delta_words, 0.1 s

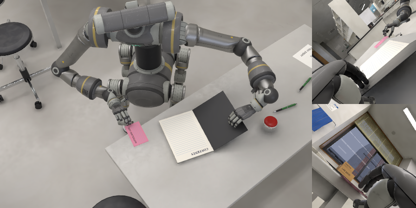R -193 1405 978, 39 53 -76, 24 -85 -47, 22, tips 13 22 104, 20 56 105, 5 57 105, -8 34 55, -18 33 50. L 312 1332 924, -33 93 -13, 87 36 35, 24, tips 13 -21 105, 18 -58 105, 4 -58 105, -11 -59 102, -23 -60 92. Camera 1405, -3 79 61, 100 4 0

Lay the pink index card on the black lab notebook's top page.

R right 19 up 2 near 13 tipnear 2 cw 2 tipright 1 close 7t500503500i500497500m500498499r500500500l500500500 L right 0 close 1t500500500i500500500m500500500r500500500l500500500
